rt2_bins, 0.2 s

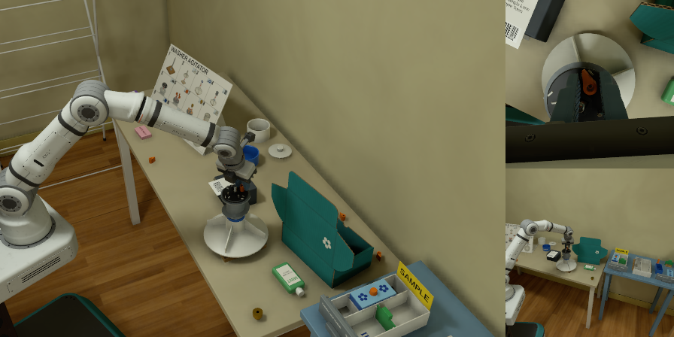R 580 -415 229, 35 8 -94, 22 -98 0, 20. Base. Camera -398 -1410 1409, 56 54 -62, 70 -71 1

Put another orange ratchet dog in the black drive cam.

0 128 131 148 128 128 128 208 128 128 128
